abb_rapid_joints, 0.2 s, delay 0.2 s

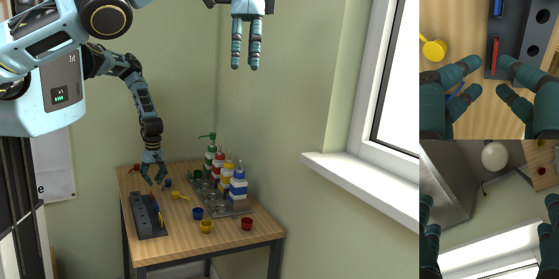R joints 123 -5 -129 16 -42 111 109, 576 -114 601, 0 0 -100, 0 100 0, 112, tips 19 -66 131, 19 66 131, -19 66 131, -19 -66 131. L joints 55 82 -107 125 -130 53 -95, 266 323 100, 0 0 -100, -88 -48 0, 15, tips 18 16 131, 19 -16 131, -19 -16 131, -19 16 131. Torso joints 873. Base. Camera 553 -787 642, -6 95 -31, 100 7 4
T_ROB_R: MoveAbsJ [122.9,-5.4,-129.0,16.2,-41.7,111.2,109.2], vmax, fine, tool0;
T_ROB_R: g_MoveTo 111.7;
T_ROB_R: Set_thumb [18.6,-65.9,131.2];
T_ROB_R: Set_index [18.6,65.7,131.2];
T_ROB_R: Set_middle [-18.6,65.7,131.2];
T_ROB_R: Set_ring [-18.6,-65.7,131.2];
T_ROB_L: MoveAbsJ [54.9,82.4,-106.8,124.8,-129.7,53.2,-94.7], vmax, fine, tool0;
T_ROB_L: g_MoveTo 15.3;
T_ROB_L: Set_thumb [18.4,15.9,131.2];
T_ROB_L: Set_index [18.6,-15.6,131.0];
T_ROB_L: Set_middle [-18.6,-15.6,131.2];
T_ROB_L: Set_ring [-18.6,15.8,130.9];
Set_torso [872.9];
Set_base [0.0,0.0,0.0];

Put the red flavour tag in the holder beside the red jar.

T_ROB_R: MoveAbsJ [123.0,-5.4,-129.0,16.3,-41.7,111.2,109.2], vmax, fine, tool0;
T_ROB_L: MoveAbsJ [53.8,82.4,-107.7,124.8,-131.7,52.1,-97.8], vmax, fine, tool0;
T_ROB_L: g_MoveTo 16.2;
T_ROB_L: Set_thumb [18.4,16.1,131.3];
T_ROB_L: Set_index [18.6,-16.4,131.2];
T_ROB_L: Set_middle [-18.6,-15.9,131.3];
T_ROB_L: Set_ring [-18.6,16.1,131.0];
Set_base [-0.1,-0.1,0.0];
